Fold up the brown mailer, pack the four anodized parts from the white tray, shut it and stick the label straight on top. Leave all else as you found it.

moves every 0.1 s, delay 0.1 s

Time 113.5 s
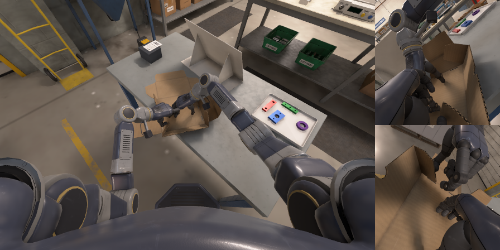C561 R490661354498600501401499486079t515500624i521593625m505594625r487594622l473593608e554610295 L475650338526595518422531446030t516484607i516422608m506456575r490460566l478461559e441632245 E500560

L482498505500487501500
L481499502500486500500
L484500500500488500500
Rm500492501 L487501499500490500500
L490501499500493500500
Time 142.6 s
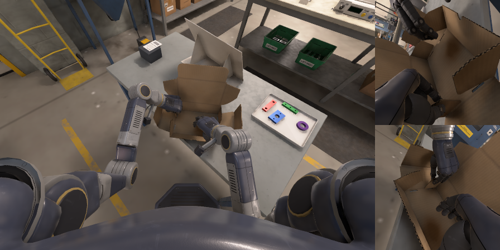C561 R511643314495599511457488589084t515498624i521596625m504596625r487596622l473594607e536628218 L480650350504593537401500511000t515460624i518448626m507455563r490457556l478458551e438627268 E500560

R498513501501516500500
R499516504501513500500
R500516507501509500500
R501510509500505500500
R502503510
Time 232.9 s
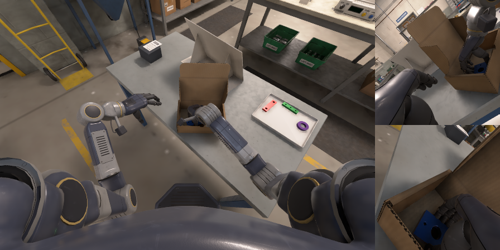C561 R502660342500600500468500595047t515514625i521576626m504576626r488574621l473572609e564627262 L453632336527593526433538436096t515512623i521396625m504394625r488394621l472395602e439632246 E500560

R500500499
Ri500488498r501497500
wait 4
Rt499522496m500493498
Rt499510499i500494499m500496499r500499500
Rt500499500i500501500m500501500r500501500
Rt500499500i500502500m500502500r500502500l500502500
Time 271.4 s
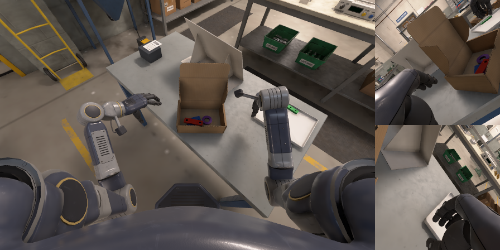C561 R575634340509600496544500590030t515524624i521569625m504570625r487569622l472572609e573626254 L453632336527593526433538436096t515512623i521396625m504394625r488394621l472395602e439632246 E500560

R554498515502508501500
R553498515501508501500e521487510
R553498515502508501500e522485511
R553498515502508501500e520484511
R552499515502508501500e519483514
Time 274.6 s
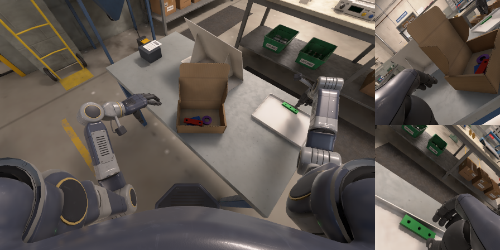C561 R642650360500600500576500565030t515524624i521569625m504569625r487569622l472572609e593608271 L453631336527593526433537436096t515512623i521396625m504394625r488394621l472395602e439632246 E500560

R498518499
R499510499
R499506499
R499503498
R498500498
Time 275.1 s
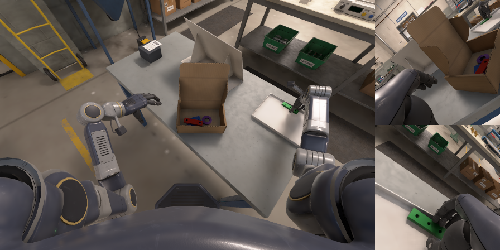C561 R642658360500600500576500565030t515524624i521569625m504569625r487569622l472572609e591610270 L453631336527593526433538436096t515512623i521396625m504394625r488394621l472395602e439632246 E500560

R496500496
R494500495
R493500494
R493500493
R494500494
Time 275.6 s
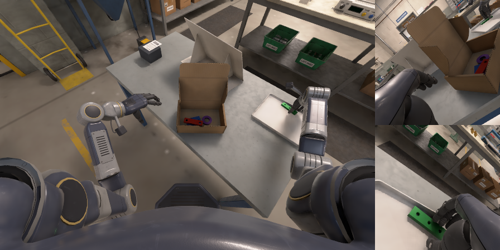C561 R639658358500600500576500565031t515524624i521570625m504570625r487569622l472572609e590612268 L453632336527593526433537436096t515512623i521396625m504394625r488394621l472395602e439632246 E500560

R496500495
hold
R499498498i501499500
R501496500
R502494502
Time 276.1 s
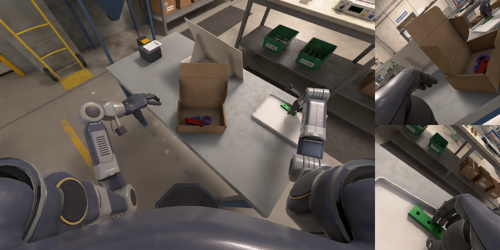C561 R638658357500600500576500565030t515524624i521569625m504570625r487569622l472572609e589614267 L453632336527593526433537436096t515512623i521396625m504394625r488394621l472395602e439632246 E500560

R502494502
Ri499500500
hold
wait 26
R499499500500501500500
R497499503500506500500
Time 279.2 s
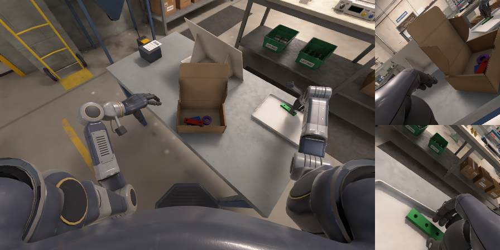C561 R639656358500600500576500565030t515524624i521569625m504570625r487569622l472572609e589613268 L453632336527593526433537436096t515512623i521396625m504394625r488394621l472395602e439632246 E500560

R496500506500511500500
R497504505500508500500
R498508502
R499508499
R499506498
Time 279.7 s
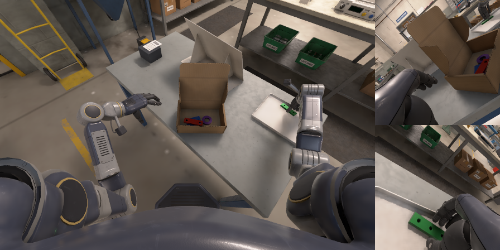C561 R638658360500600500582500557030t515524624i521569625m504570625r487569622l472572609e588612271 L453632336527593526433537436096t515512623i521396625m504394625r488394621l472395602e439632246 E500560

hold
R499501499
hold
hold
Ri500501500
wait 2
Ri501501500m501502500
Rt500501500i501500500m501500500r500498500l500499500
Rt500505500i500496500m500496500r500494500l500495500
hold
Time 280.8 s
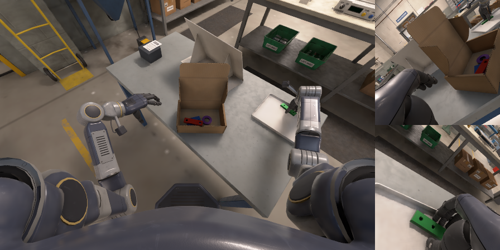C561 R638660360500600500582500557030t515524624i521569625m504569625r487569622l472572609e588612271 L453632336527593526433538436096t515512623i521396625m504394625r488394621l472395602e439632246 E500560

Rt500505500i500495500m500495500r500494500l500495500
Rt500505500i500495500m500495500r500494500l500494500
Rt500505500i500495500m500495500r500494500l500494500
Rt500501500i500499500m500495500r500494499l500494500
Rt501507498i500497499m500499499r500498499
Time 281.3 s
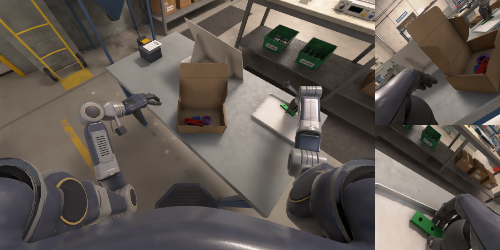C561 R638660360500600500582500557019t515528625i521563626m504562626r487560622l472563609e588612271 L453632336527593526433538436096t515512623i521396625m504394625r488394621l472395602e439632246 E500560

Rt501516495i499493497m500498498r501498499
Rt502524492i499489497m500497498r501498499
Ri499489496m500495498
Ri500488496r500497499
hold
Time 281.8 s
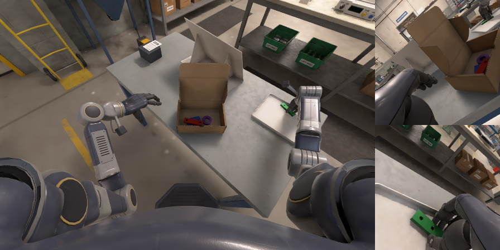C561 R638660360500600500582500557017t516530624i521563625m504561625r487559622l472559609e588612271 L453632336527593526433538436096t515512623i521396625m504394625r488394621l472395602e439632246 E500560

hold
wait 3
R500498499
R500494499t500522492
R500487499
R499480499
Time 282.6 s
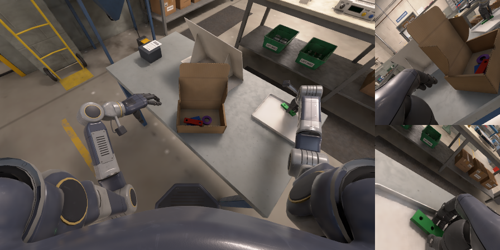C561 R638658360500600500582500557017t516531624i521563625m504561625r487559622l472559609e588612271 L453632336527593526433537436096t515512623i521396625m504394625r488394621l472395602e439632246 E500560

R488479496500496500500
R470481490500491500500e496511484
R457484486500488500500t499521493r501496499e491517478
R452487484500488500500e486518479
R451489484500490500500
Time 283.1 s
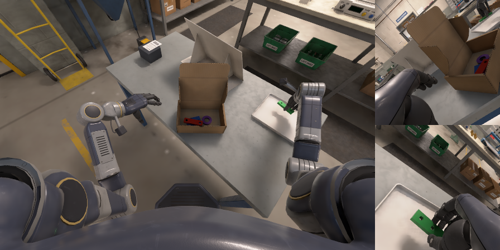C561 R625649356500600500574500567017t515531624i521563625m504561625r487559622l472559609e586616265 L453631336527593526433537436096t515512623i521396625m504394625r488394621l472395602e439632246 E500560

R450490484500490500500
R450491484500491500500
R450491484499491501500
R450491484499491501500
R450492484500491500500e484509487
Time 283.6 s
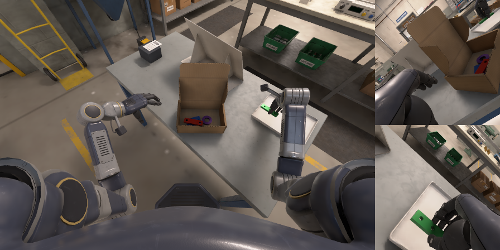C561 R598644347500600500561500579017t515530624i521563625m504561625r488559622l472559609e576625256 L453632336527593526433537436096t515512623i521396625m504394625r488394621l472395602e439632246 E500560

R450492484500491500500
R451492484500491500500
R450493484499491501500
R450493484499491501500
R451492484500491500500
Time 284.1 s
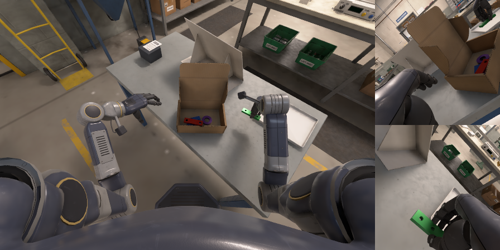C561 R571640339500600500547500588017t515530624i521563625m504561625r488559622l472559609e566629249 L453632336527593526433537436096t515512623i521396625m504394625r488394621l472395602e439632246 E500560

R451492484500491500500
R451493484500491500500e494502497
R451493484499490500500
R452493484499489501500
R452493485500488501500
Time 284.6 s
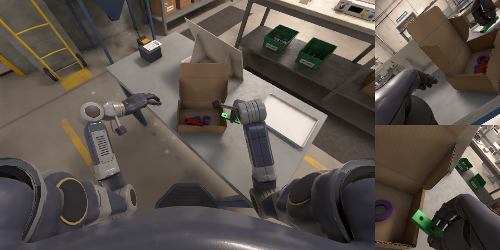C561 R545636331501600500531500595017t515530624i521563625m504561625r488559622l472559609e561631247 L453631337527593526433538436096t515512623i521396625m504394625r488394621l472395602e439632246 E500560

R454490489500491500500
R459483494500496500500
R467486507
R475497521
R485510529
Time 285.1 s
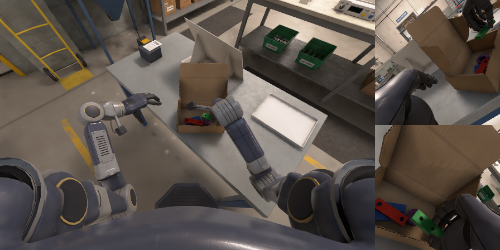C561 R523631330501600500521500598017t515530624i521563625m504561625r488559622l472559609e563628260 L453631337527593526433538436096t515512623i521396625m504394625r488394621l472395602e439632246 E500560

R495521531e504494513
R500530527
R501538519
R501537510
R502530503
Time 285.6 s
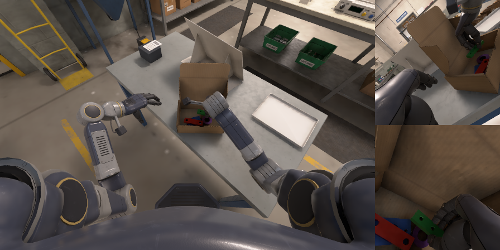C561 R520646344500600499521501598017t515530624i521563625m504561625r488559622l472559609e564626266 L453631336527593526433538436096t515512623i521396625m504394625r488394621l472395602e439632246 E500560

R502523500
R501518499
R501513499
R501509499
R500505499t499521493m501495498r500495498
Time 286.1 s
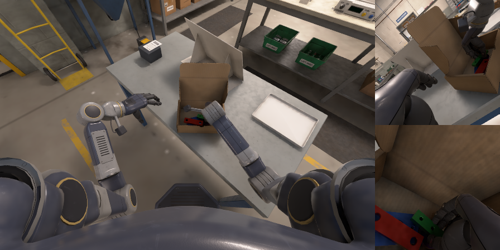C561 R520656344500600500521500598017t515530624i521563625m504561625r488559622l472559609e562628259 L453631336527593526433538436096t515512623i521396625m504394625r488394621l472395602e439632246 E500560

hold
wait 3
R501499499
R502500499
hold
hold
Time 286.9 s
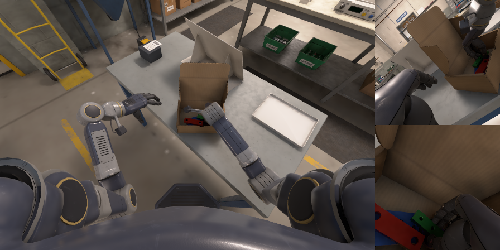C561 R521657344500600500521500598017t515530624i521563625m505561625r487559622l472559609e562629258 L453631336527593526433538436096t515512623i521396625m504394625r488394621l472395602e439632246 E500560

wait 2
Rt499520493i499489496
Rt499510497i500495498m500498499r500498499
Rt500499500i501500500m500501500r500501500
Rt500498500i500502500m500502500r500502500l500502500
Rt500497500i500503500m500503500r500503500l500504500
Rt500497500i500504500m500504500r500504500l500505500
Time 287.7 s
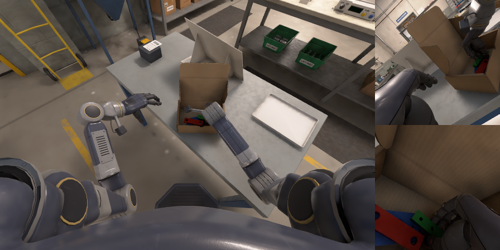C561 R521657344500600500521500598020t515528624i522564625m504563625r487560622l472559609e562629258 L453631336527593526433538436096t515512623i521396625m504394625r488394621l472395602e439632246 E500560

Rt500496500i500504500m500504500r500508500l500508500
Rt500496500i500502500m500503500l500509500
Rl500506500
Rr501501500
hold
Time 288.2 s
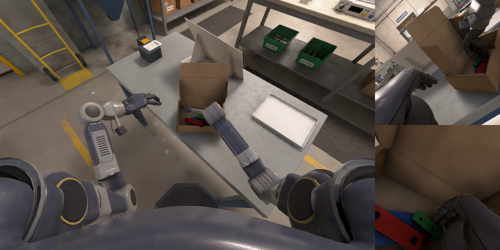C561 R521657344500600500521500598029t515524624i521569625m504568625r487569622l472571609e562629258 L453631336527593526433538436096t515512623i521396625m504394625r488394621l472395602e439632246 E500560

R500498499
R500496499
R500491499t500500501
R500484499t500501500
R500476501e507494515
R501470503
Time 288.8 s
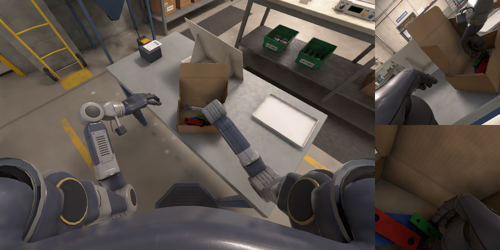C561 R521652344500600500521500598029t515524624i521569625m504568625r488569622l472571609e562628260 L453631336527593526433538436096t515512623i521396625m504394625r488394621l472395602e439632246 E500560

R501468501
R500468497
R499471489501496500500
R497476478504491500500
R498482471506488500500
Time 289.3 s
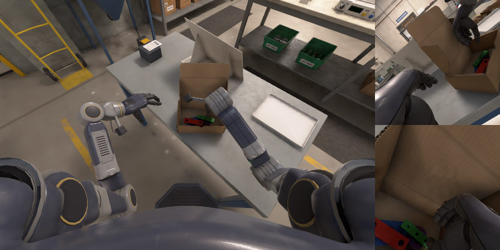C561 R520636342500600502516498599029t515525624i521569625m504568625r488569622l472571609e564625268 L453632336527593526433538436096t515512623i521396625m504394625r488394621l472395602e439632246 E500560

R498486469507486500500e497511465
R499488470507486500500
R500489471506487500500
R502491475505489500500
R504494480504492499500
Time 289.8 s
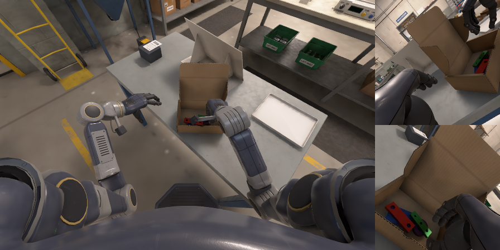C561 R519629327498599514492486599029t515525624i521569625m504568625r488569622l472571609e559631247 L453631336527593526433538436096t515512623i521396625m504394625r488394621l472395602e439632246 E500560

R504496488503495499500
R502498495
hold
hold
hold
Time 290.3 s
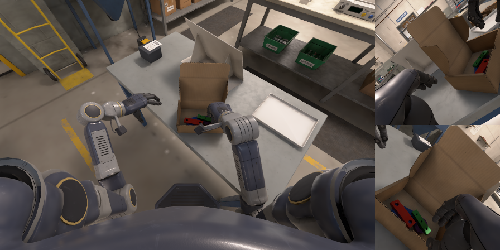C561 R521628323498598517486482597029t515525624i521569625m504568625r488569622l472571609e547632234 L453631337527593526433538436096t515512623i521396625m504394625r488394621l472395602e439632246 E500560

R500500498
hold
hold
hold
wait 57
R500482499505502501500t500498500i500502500m500503500r500502499l500502500 L500498499499507502500
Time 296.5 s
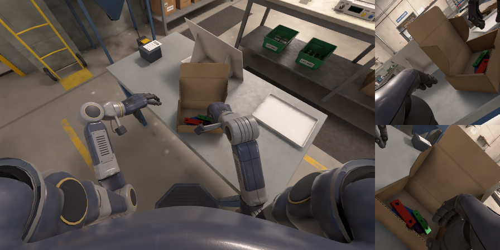C561 R521628323498598517486483597029t515525624i521569625m504568625r488569622l472571609e547632234 L453631337527593526433538436096t515512623i521396625m504394625r488394621l472395602e439632246 E500560

R500464500510505501500t500494500i500506500m500507500r500507499l500507500 L500498498498514504500
R500458503511506500500t500494500 L504500498498516505500
R501459506511506500500r500504500 L509502498498516505500
R500458508511505501500 L512504497498516506500
R499458509511505501500e520482554 L513506496498516506500
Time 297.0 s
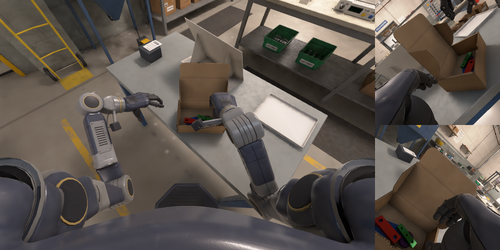C561 R521609326499594535495465594041t515519624i521575625m504575625r488576621l472578609e564629256 L455632336525595516416530454096t515512623i521396625m504394625r488394621l472395602e434630256 E500560

R499459511512505501500e512480550 L514507496498516505500
R499462515511505501500e505481544 L515507497498516505500
R498469524508503501500e502480539 L516508497497516505500
R496476534506501500500e502481532 L516510498498515505500
R496483541505500499500e503484524 L515511499498514505500
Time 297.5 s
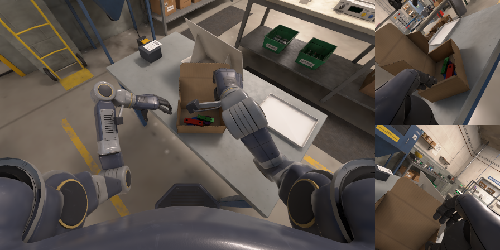C561 R520590335501586550502450586041t515519624i521575625m504575625r488576621l472578609e567620276 L462636334519598506404520478096t515512623i521396625m504394625r488394621l472395602e433628263 E500560

R496487542505500500500e502486518 L513511500498513504500
R496491538504500500500e502489513 L507511500499508502500
R496495533504500500500e501493508 L503511499
R497500525504500500500 L500511498
R499505516503500500500 L500511498
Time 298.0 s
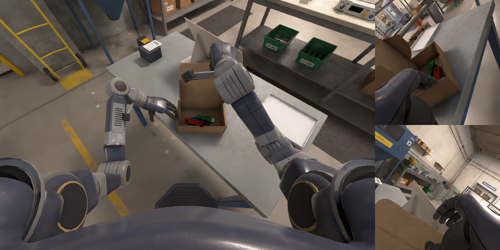C561 R518584356502583556502444583041t515519624i521575625m504575625r488576621l472578609e568612286 L467643334514599500401514496096t515512623i521396625m504394625r488394621l472395602e432627267 E500560

R500505508 L500509498
hold
hold
Lm501504502
hold
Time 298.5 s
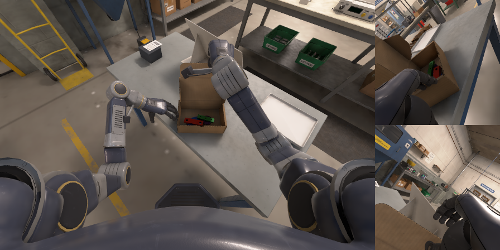C561 R518585362502581558502441581041t515519624i521575625m504575625r488576621l472578609e568613286 L467644334517599502402517496096t515512623i521396625m504391624r488394621l472395602e433627266 E500560

Lm500505502
Lm500505503
hold
Lm500506503
L501506499
hold
hold
Lm500507502
hold
Lm499507503
hold
Lm499507503
hold
Lm500508502
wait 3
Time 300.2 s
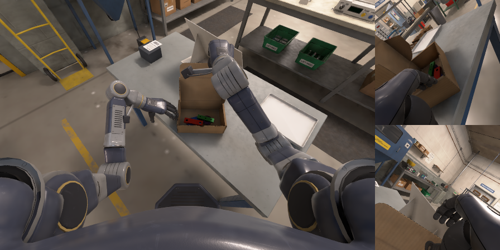C561 R518585362502581559502441581041t515519624i521575625m504575625r488576621l472578609e568613286 L467644334518598502402518496096t515512623i521396625m504393625r488394621l472395602e433627266 E500560

hold
Lm499508501
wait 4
L500507499499500504500
hold
Lm500509503
hold
hold
hold
Re488508495 L500507498
Re478515490
Re475515489
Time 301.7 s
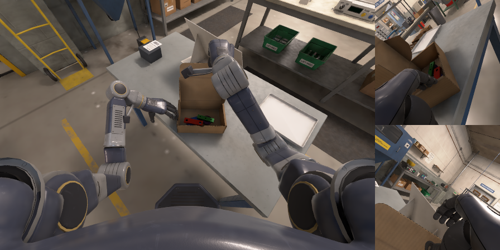C561 R518585362502581558502442581041t515519624i521575625m504575625r488576621l472578609e566614285 L467644334517598502402518496096t515512623i521396625m504393625r488394621l472395602e432627266 E500560

Re476513489
Re476511489
Re477510490
Re478508491 Lm500510502
hold
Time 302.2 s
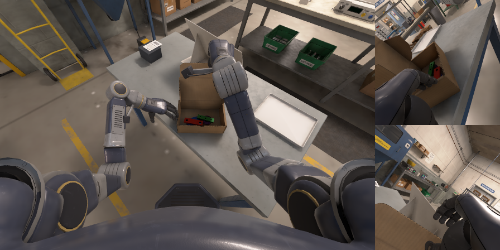C561 R518585362502581558502442581041t515519624i521575625m504575625r488576621l472578609e553621280 L467644334517598502402518496096t515512623i521396625m504393625r488394621l472395602e433627266 E500560

Re494502496
hold
hold
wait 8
Lm501510503
Rt500505500i500496500m500496500r500496500l500497500
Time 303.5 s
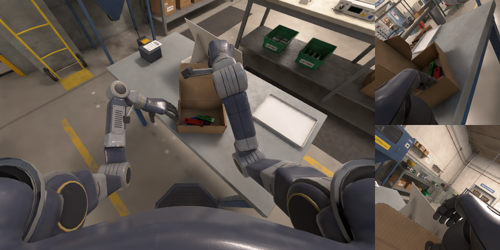C561 R518585362502581559502441581041t515519624i521575625m504575625r488576621l472578609e549622278 L467644334517598502402518496096t515512623i521396625m504393625r488394621l472395602e433627266 E500560

R500505501t500506500m500495500l500496500
R501511503i500496500m500495500r500496500l500496500
R501514503t500504500i500496500m500495500r500496500l500496500
R501513503t500503500i500496500m500495500r500496500l500495500 Lm500511502
R501513503t500503500i500496500m500495500r500496500l500495500
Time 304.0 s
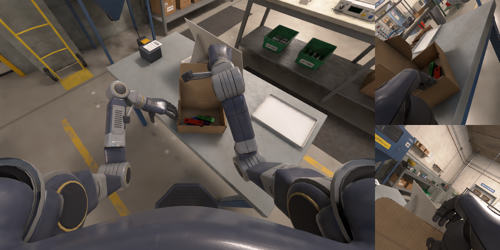C561 R518590363502581559502441581028t515525624i521569625m504568625r488570621l472572609e549624275 L467644334518598502402518496096t515512623i521396625m504393626r488394621l472395602e433627266 E500560

R501513503t500504500i500496500m500495500r500496500l500495500
R500508502t500504500i500496500m500495500r500496500l500495500
Rt500504500i500496500m500495500r500496500l500494500
Rt500504500i500496500m500495500r500496500l500494500
Rt500504500i500495500m500495500r500496500l500494500
